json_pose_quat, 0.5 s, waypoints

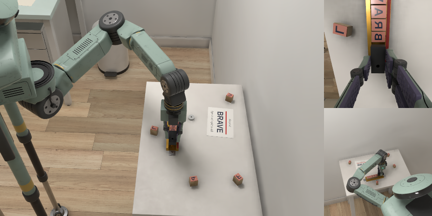R 629 -179 63, 0 0 -100, 92 -38 0, 25. Base. Camera 313 -937 1052, 24 65 -72, 94 -34 0
{"arm": {"position": [0.629, -0.179, 0.063], "rotation": [0.000, -0.831, -0.557, -0.001], "gripper": 0.025}, "base": [0.000, 0.000, 0.000]}

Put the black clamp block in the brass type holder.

{"arm": {"position": [0.630, -0.177, 0.055], "rotation": [0.000, -0.831, -0.556, -0.001], "gripper": 0.020}}
